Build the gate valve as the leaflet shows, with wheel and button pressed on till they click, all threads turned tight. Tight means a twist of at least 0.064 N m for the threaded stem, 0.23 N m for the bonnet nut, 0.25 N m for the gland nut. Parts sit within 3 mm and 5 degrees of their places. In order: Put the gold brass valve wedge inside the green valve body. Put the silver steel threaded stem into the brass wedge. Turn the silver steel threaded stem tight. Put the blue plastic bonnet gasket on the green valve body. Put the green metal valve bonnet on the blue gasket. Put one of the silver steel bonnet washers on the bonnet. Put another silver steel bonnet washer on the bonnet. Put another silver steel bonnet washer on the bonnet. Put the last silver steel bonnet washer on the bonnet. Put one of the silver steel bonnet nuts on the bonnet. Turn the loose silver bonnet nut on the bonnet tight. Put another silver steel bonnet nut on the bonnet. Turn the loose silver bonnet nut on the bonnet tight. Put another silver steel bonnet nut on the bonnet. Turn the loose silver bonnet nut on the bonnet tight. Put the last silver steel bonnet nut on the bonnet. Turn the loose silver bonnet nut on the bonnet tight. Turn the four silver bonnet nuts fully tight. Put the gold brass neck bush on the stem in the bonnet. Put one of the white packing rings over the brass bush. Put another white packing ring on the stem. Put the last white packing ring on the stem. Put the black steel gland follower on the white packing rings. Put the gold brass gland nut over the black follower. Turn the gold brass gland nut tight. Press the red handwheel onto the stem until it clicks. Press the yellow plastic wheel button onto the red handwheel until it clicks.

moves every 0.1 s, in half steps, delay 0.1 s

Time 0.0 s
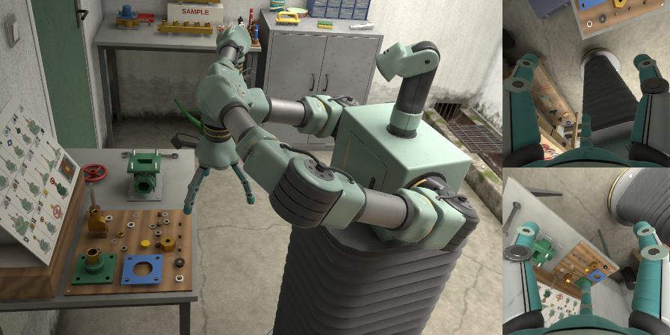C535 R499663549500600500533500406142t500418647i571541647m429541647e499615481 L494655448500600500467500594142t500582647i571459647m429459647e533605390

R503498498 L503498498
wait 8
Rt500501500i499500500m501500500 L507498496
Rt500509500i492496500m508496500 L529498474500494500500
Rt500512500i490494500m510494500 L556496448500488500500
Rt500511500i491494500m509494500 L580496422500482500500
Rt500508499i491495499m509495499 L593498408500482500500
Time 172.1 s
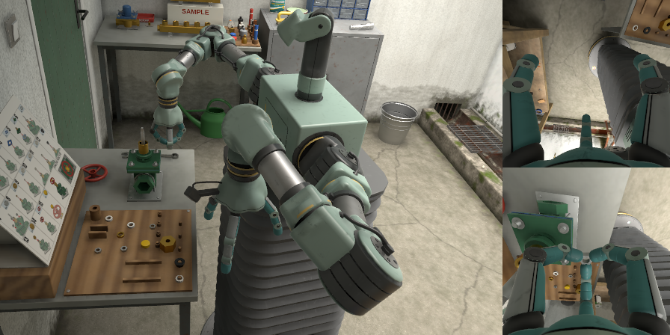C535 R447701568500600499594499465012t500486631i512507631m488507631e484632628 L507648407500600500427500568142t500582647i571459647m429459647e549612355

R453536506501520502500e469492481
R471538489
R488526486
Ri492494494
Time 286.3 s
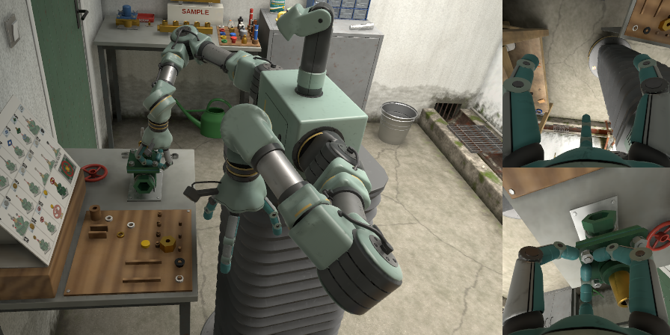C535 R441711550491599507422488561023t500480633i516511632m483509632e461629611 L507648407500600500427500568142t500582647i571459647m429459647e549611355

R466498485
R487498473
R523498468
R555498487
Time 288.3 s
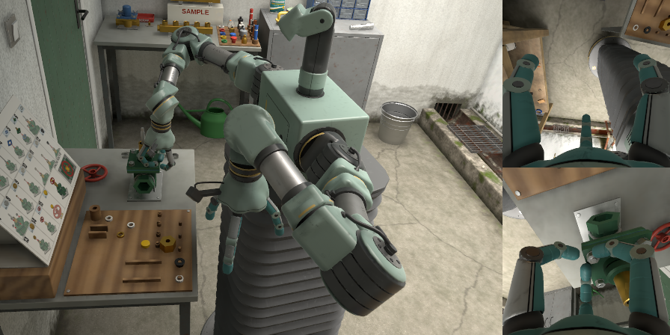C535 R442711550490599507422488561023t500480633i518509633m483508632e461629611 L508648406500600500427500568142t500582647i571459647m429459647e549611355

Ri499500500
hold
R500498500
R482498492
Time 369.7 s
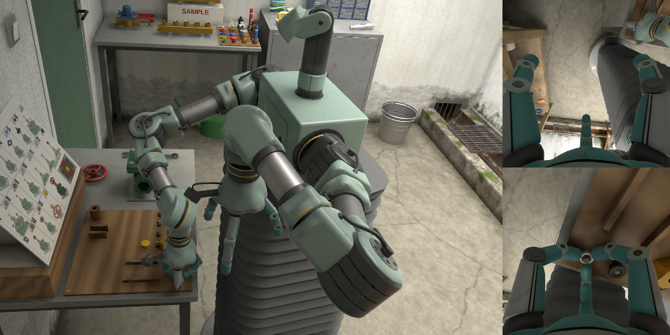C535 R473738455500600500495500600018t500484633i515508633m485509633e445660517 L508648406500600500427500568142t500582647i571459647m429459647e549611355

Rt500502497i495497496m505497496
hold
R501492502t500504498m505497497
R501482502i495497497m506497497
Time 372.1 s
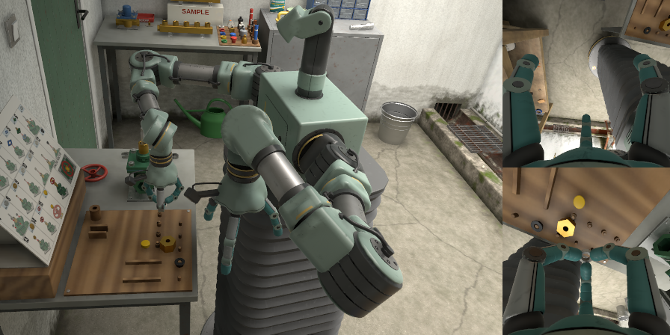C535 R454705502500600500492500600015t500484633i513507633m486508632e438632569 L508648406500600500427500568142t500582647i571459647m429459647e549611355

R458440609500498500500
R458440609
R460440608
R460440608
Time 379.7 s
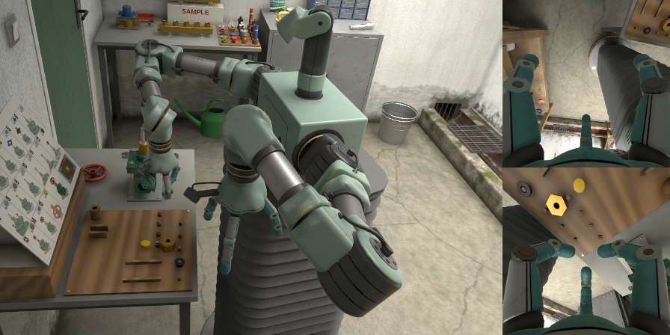C535 R455704504500600501453499588037t500474633i523513633m477513633e439628572 L507648406500600500427500568142t500582647i571459647m429459647e549611355

R552556393497478499500
R550556394498478501500
R549554396498478501500
R547554404498478501500
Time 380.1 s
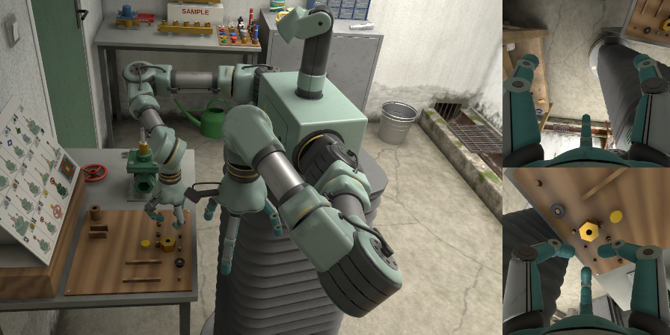C535 R464715484500600501441500581037t500474633i523513633m477513633e435637548 L508648406500600500427500568142t500582647i571459647m429459647e549611355

R541554415500480500500
R531554441500484500500
R517550465498490501500
R507536489
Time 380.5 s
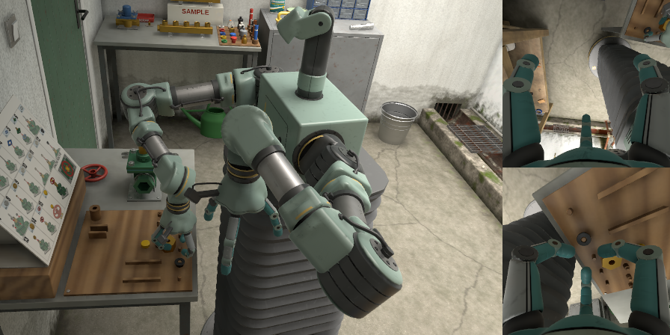C535 R471726469500600501432499573037t500474633i523513633m477513633e438646527 L508648406500600500427500568142t500582647i571459647m429459647e549611355

R503516498497498499500
hold
hold
hold
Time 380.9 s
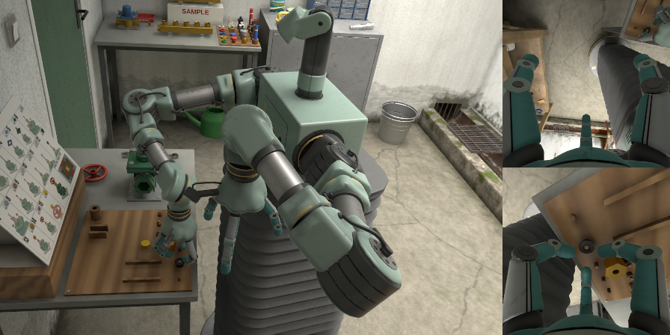C535 R471729468500600500431500573037t500474633i523513633m477513633e439648527 L507648406500600500427500568142t500582647i571459647m429459647e549611355

hold
hold
R500498504
hold
R500498504
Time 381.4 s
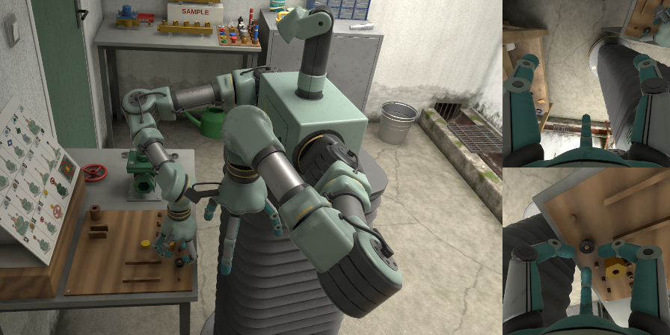C535 R471729468500600500431500573037t500474633i523513633m477513633e439648527 L508648406500600500427500568142t500582647i571459647m429459647e549611355

hold
hold
R502524503
R502548503
R503552505
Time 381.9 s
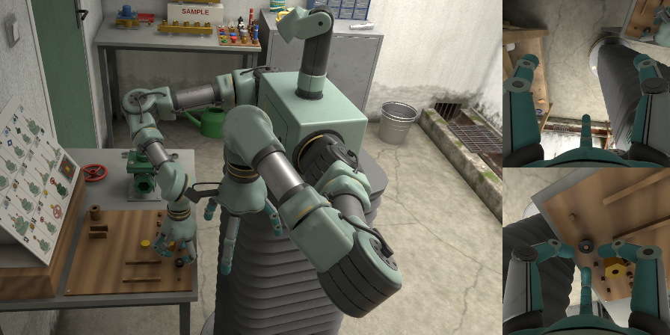C535 R471731469500600500431500573037t500474633i523513633m477513633e439651527 L508648406500600500427500568142t500582647i571459647m429459647e549611355

R501534502
R501516502
hold
hold
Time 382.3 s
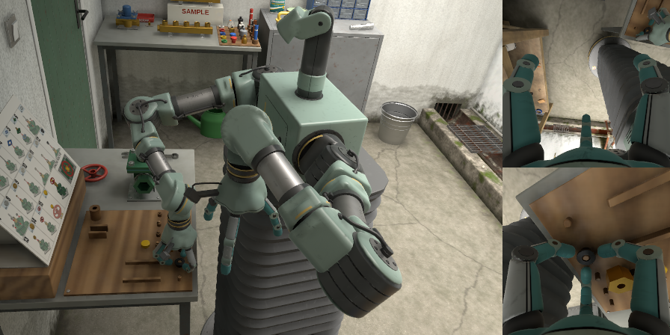C535 R471737469500600500431500573037t500474633i523513633m477513633e440654527 L508648406500600500427500568142t500582647i571459647m429459647e549611355

Rt500505500i496498500m504498500
Rt500506500
Ri495498500m504498500
Rt500504500i495497500m504497500
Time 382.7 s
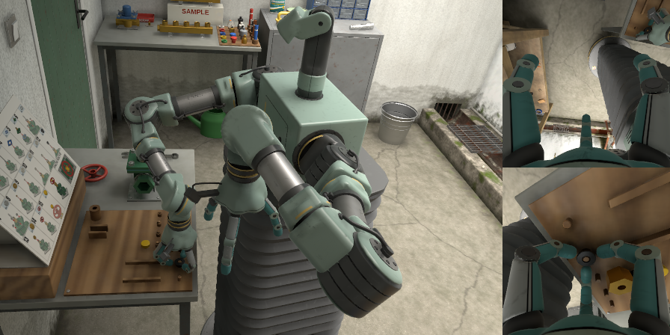C535 R471738469500600500431500573030t500478633i521512633m480511633e440654527 L508648406500600500427500568142t500582647i571459647m429459647e549611355

Rt500503500i496497500m504497500
Rt500500499i496497500m500499500
R502498503t500500498i497498498m503499498
Rt500503497i494497496m506497496
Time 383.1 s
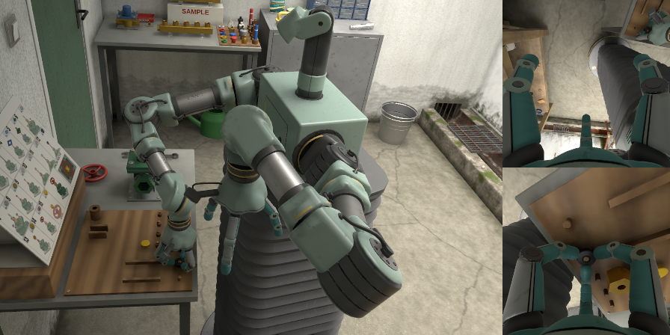C535 R471737469500600500431500573025t500480633i518510633m482510633e440654527 L508648406500600500427500568142t500582647i571459647m429459647e549611355

R502498503t500506496i492496493m510495493
R501492502i493496495m508496495
R501482502t500503499i497498498m504498498
R501464502i496498498m505497498
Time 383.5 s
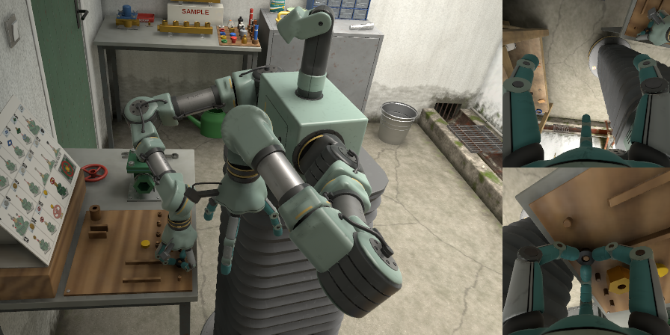C535 R471737469500600500431500573022t500480631i516509631m484509631e440654527 L508648406500600500427500568142t500582647i571459647m429459647e549611355

R501450502t500504498i495497497m506497497
R502458503
Rt500505497i494496496m507496495
hold
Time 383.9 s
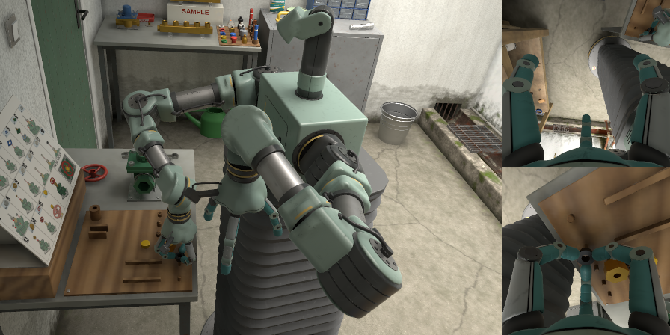C535 R471731469500600500431500573022t500480632i516509631m484509632e439649527 L508648406500600500427500568142t500582647i571459647m429459647e549611355

hold
R489480529
R475462558500502500500
R463444585500504500500
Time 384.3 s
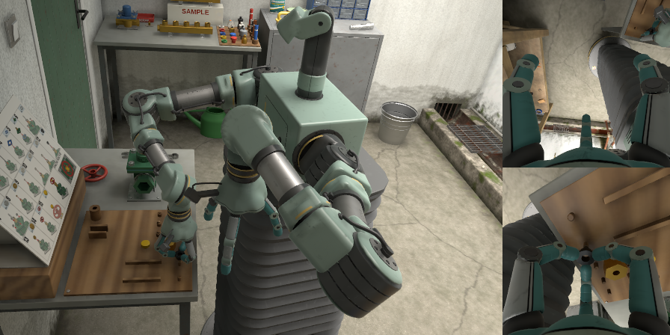C535 R470728471500600500431500573022t500480632i516509631m484509632e437646532 L508648406500600500427500568142t500582647i571459647m429459647e549611355

R458438597500504500500
R455436603500504500500
R456434605500504500500
R455434603
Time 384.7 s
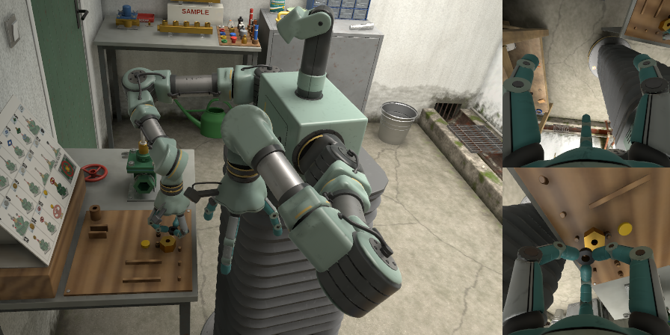C535 R463719486500600500433500574022t500480632i516509631m484509632e435639547 L507648406500600500427500568142t500582647i571459647m429459647e549611355

R455434603503504501500
R455434603503504501500
R456434605502504499500
R456434605500504500500
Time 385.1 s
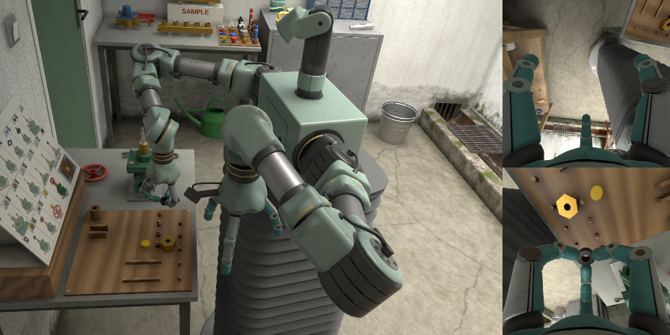C535 R455708504500600500435500576022t500480632i516509631m484509632e438628569 L508648406500600500427500568142t500582647i571459647m429459647e549611355

R455434603500504500500m506495495
R457434602500504500500
R457434602500504500500
R457434602500504500500
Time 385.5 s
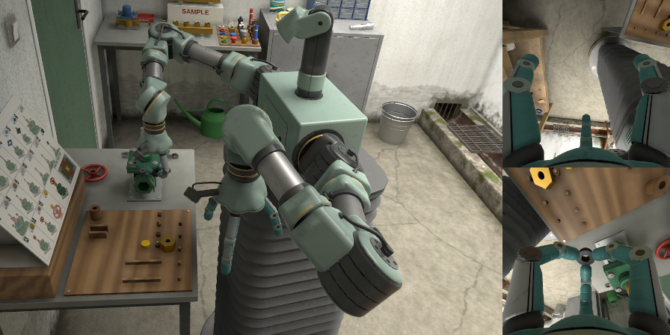C535 R447696523500600500437500577022t500480632i516509631m483509631e447620591 L508648406500600500427500568142t500582647i571459647m429459647e549611355

R454434602503504501500
R454434602503504501500
R456434601
R459440594500504500500i495495497
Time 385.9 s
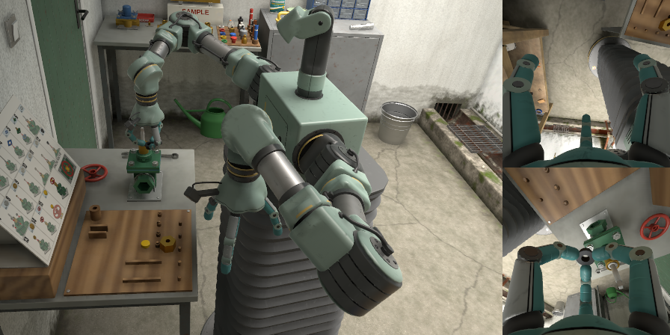C535 R437683543500600500439500579022t500480632i516509631m483509631e463615610 L508648407500600500427500568142t500582647i571459647m429459647e549611355

R465452584500504500500
R475482562
R484508541
R493516520503500501500
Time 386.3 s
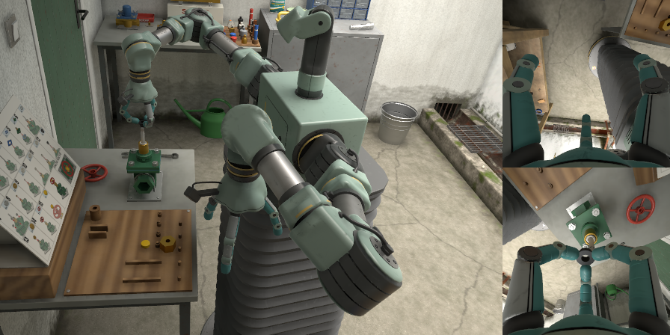C535 R431677557500600499441501580022t500480632i516509632m483509631e469616617 L508648407500600500427500568142t500582647i571459647m429459647e549611355

R498510508
hold
hold
hold
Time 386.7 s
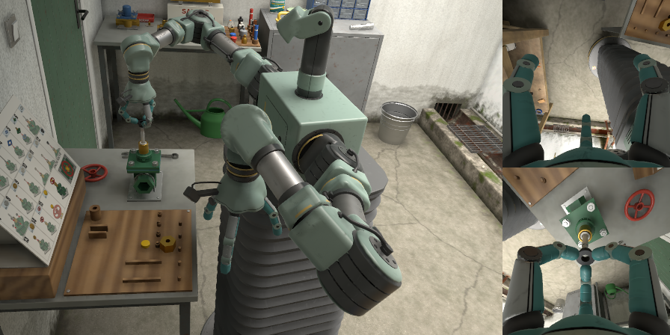C535 R430679559500600500441500580022t500480632i516509632m483509631e470617617 L507648407500600500427500568142t500582647i571459647m429459647e549611355

hold
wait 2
R502496496
Ri495495496m506494496
hold
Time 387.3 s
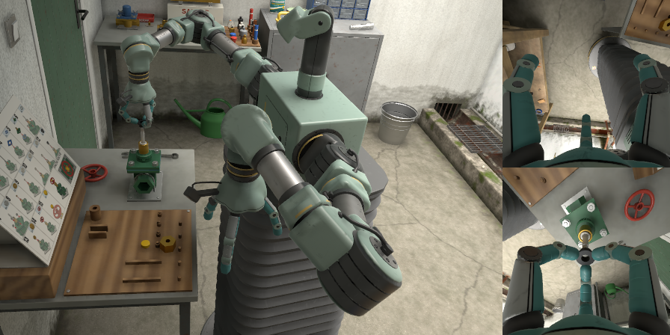C535 R430679558500600500441500580022t500480632i516509632m483509631e469617617 L507648407500600500427500568142t500582647i571459647m429459647e549611355

R503498501
hold
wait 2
R503500501
R503502501
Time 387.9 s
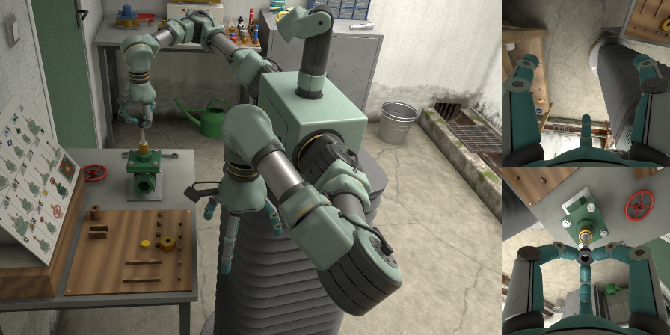C535 R430679559500600500441500580022t500479632i516509632m483508631e469617617 L507648407500600500427500568142t500582647i571459647m429459647e549611355

R503506501
R503510501
R502512499
R502512499
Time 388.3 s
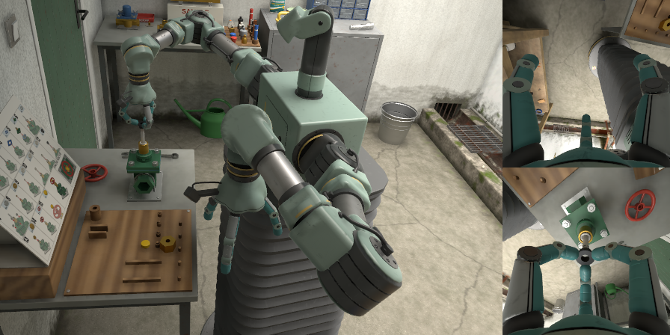C535 R430681559500600500441500580022t500479632i516509632m483508631e469617617 L507648407500600500427500568142t500582647i571459647m429459647e549611355

R502510499
R503510501
R503508501
hold
